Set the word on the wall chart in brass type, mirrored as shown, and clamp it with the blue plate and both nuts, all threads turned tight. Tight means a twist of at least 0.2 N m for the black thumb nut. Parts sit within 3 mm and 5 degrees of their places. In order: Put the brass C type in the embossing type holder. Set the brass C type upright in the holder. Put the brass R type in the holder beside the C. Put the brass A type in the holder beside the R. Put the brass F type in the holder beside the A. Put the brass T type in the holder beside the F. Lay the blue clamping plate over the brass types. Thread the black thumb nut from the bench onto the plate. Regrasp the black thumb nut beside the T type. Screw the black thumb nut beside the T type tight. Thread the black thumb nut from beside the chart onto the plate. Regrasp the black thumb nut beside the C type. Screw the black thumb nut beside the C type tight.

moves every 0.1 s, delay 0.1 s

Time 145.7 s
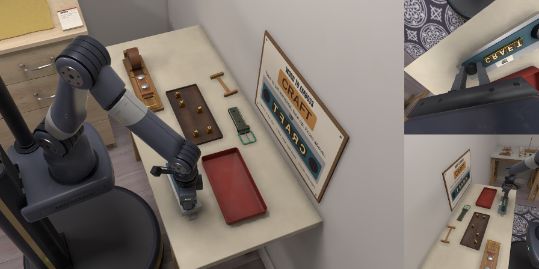C551 R488769400500600500497500600026e433649421

R500500500500555500500
R500500500500555500500
R500500500500555500500
R500500500500556500500
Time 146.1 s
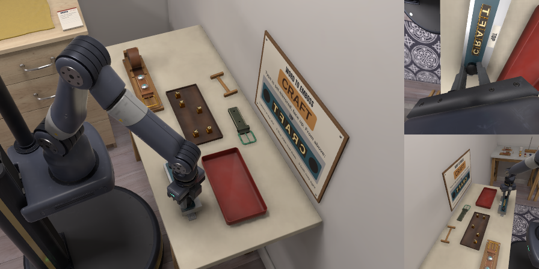C551 R488769400500600500578500562026e433650421

R500500500500555500500
R500500500500554500500
R500500500500555500500
R500500500500556500500
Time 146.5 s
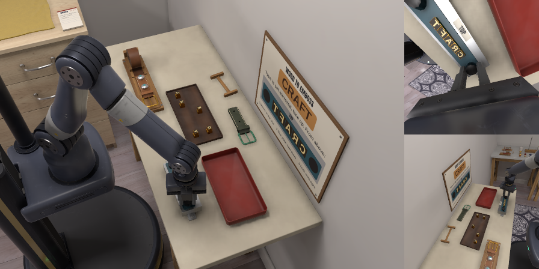C551 R488769400500600500599500485026e433650421

R500500500500555500500
R500500500500555500500
R500500500500555500500
R500500500500555500500
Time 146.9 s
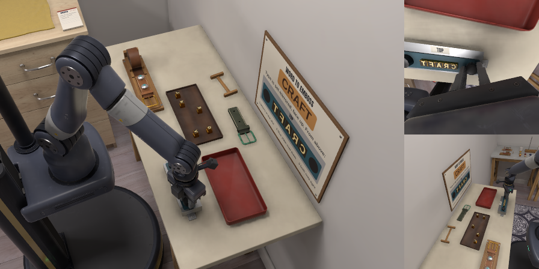C551 R488769400500600500565500424026e433650421

R500500500500554500500
R500500500500544500500
R500500500500532500500
R500500500500517500500
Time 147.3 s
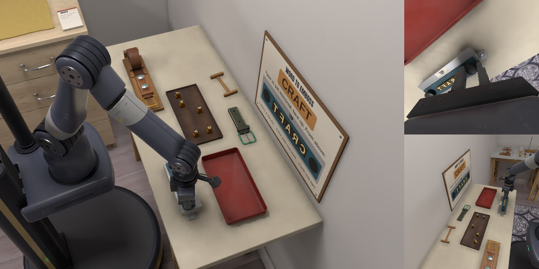C551 R488769400500600500495500400026e433650421

hold
R500500500500501500500
hold
hold
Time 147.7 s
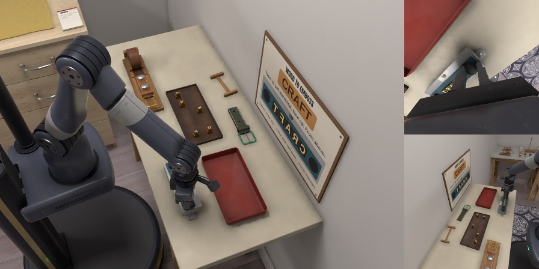C551 R488769400500600500489500401026e433650421

R500500500500501500510
R500500500500499500506
R500500500500488500500
R500500500500475500500
R499500500500461500500
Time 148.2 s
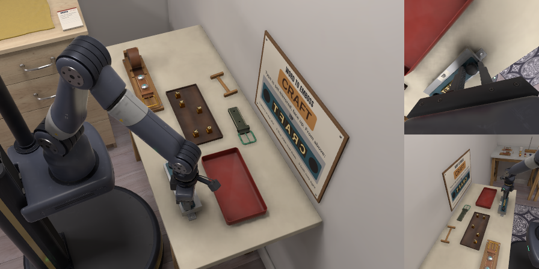C551 R488769400500600500501500400032e434650421

R499500501500451500500
R500499500500447500500
R500499500500446500500
R499500500500446500500
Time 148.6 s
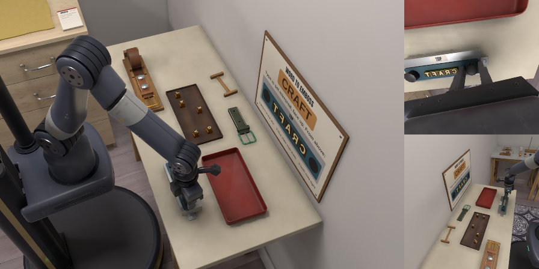C551 R488769400500600500567500426032e433650421

R499500500500447500500
R500499500500446500500
R500499500500446500500
R500500500500446500500
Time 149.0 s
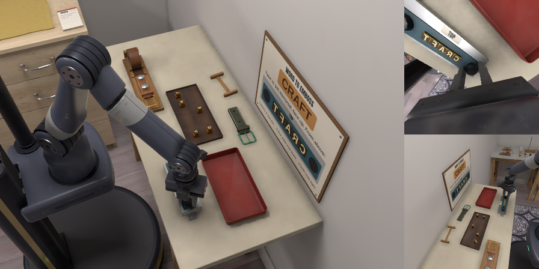C551 R488769400500600500599500487032e433650421

R500500500500445500500
R499500500500445500500
R499499500500446500500
R500499500500446500500
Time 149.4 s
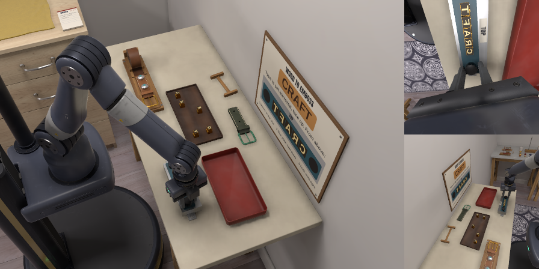C551 R488769400500600500577500564032e433650421

R500500500500446500500
R500500500500446500500
R499500500499448500500
R499500500499456500500
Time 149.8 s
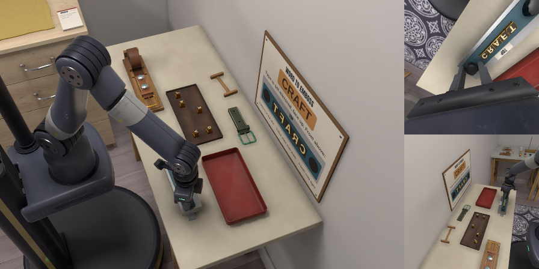C551 R488769400500600501498499600032e433650421

R500500501500468500483
R500499500500484500500
R500499500500498500500
R499499500500511500500
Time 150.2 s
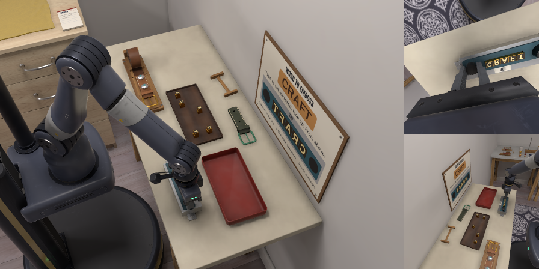C551 R488769400500600500460500592026e433650421

R499499500500523500500
R499499500500535500500
R499499500500544500500
R499499500500547500500
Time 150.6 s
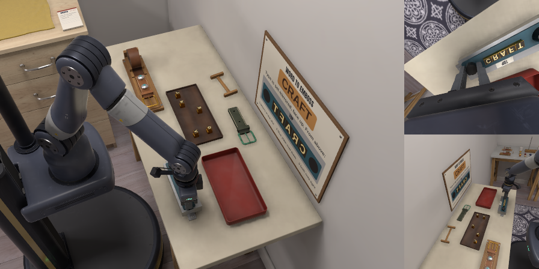C551 R488769400500600500491500600025e433650421

R500499500500549500500
R500499500500549500500
R500499501500550500500
R500499501500549500500
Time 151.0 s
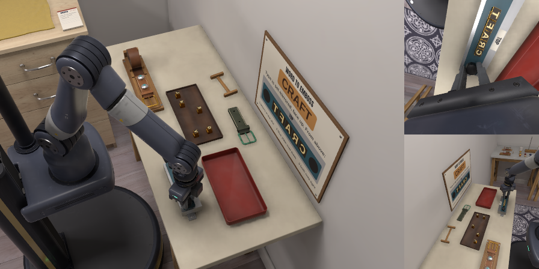C551 R488769400500600500559500581025e433650421

R500499501500549500500
R500499501500549500500
R500499501500548499500
R500499501500540499500
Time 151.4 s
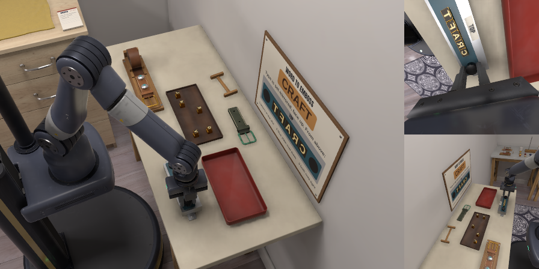C551 R488770400499600500598501521025e434650421

R500499501500533500500
R500499501500529500500
R500499501500528499500
R500499500500528499500
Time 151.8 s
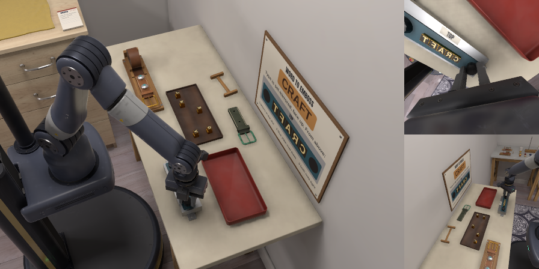C551 R488770400499600500593500464025e433650421

R500499500500527500500
R500499500500517500500
hold
hold
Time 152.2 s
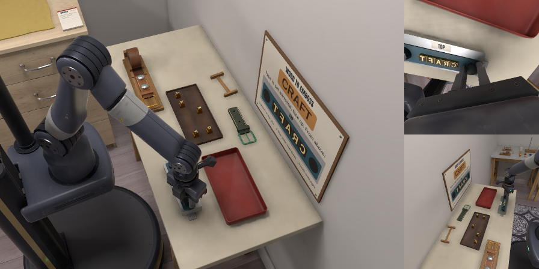C551 R488770400499600500578500438025e434650421

R500499500500507499500
R500499500500513499500
R500499500500515500500
R500499500500514500500
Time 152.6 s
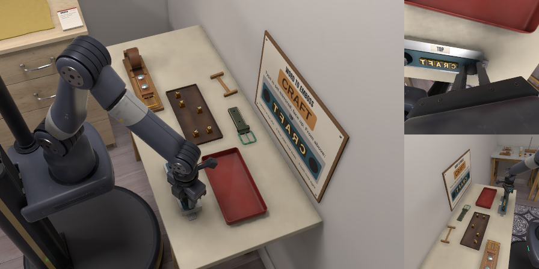C551 R488770400500600500573500431025e433650421

R500499500500509500500
hold
R500499500500502500500
hold
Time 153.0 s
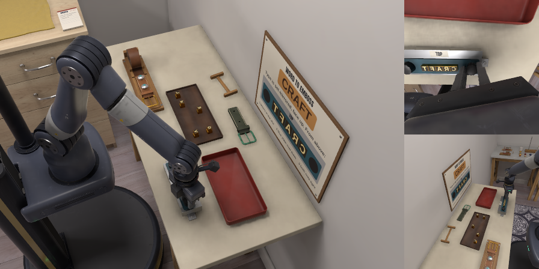C551 R488770400500600500564500423026e434650421

hold
R500499500500501500510
R500499500500501500508
hold
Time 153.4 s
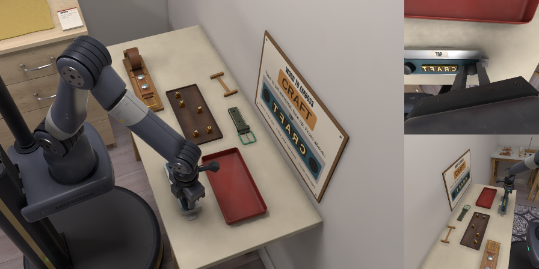C551 R488769400499600500563500422031e434650421

R499500500
R499498500
R499489500
R499476501
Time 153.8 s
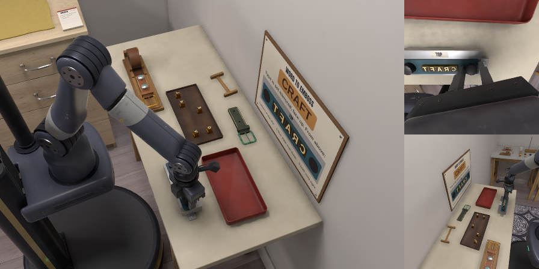C551 R488769400499600500563500422034e432649421

R494463502
R488454503
R480453505
R475458507500500500500
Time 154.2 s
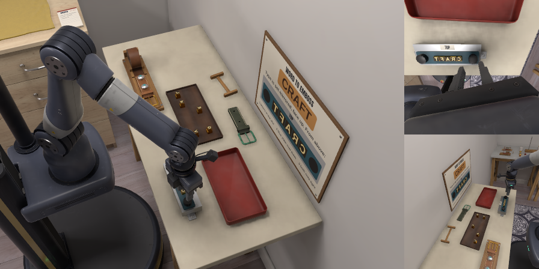C551 R485752401500600500563500422034e418643427

R477468506
R483479505
R491490503
hold
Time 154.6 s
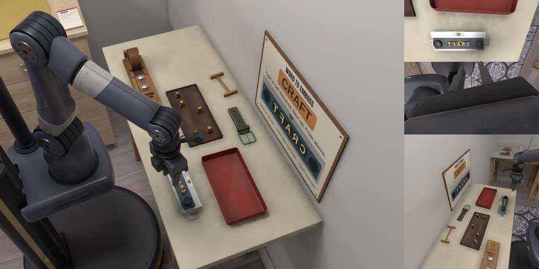C551 R476740404500600500563500422034e407640431

hold
hold
hold
hold
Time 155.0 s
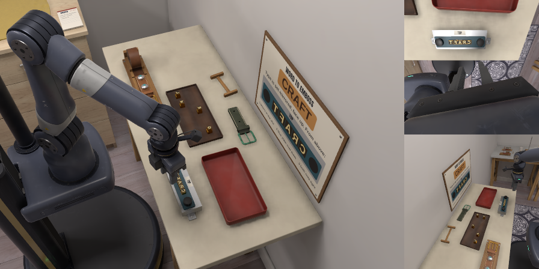C551 R476740404500600500563500422034e407640431

hold
hold
hold
hold
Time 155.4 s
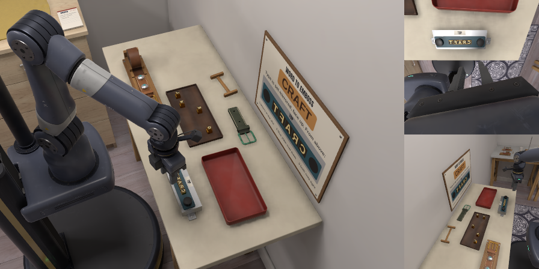C551 R476740404500600500563500422034e407640431

hold
hold
hold
hold
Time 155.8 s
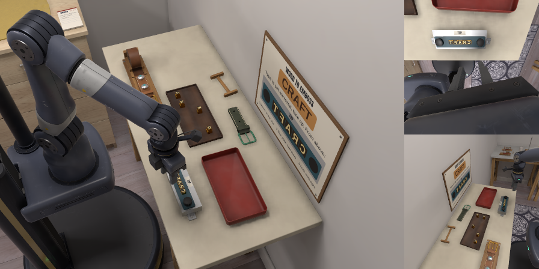C551 R476740404500600500563500422034e407640431

done
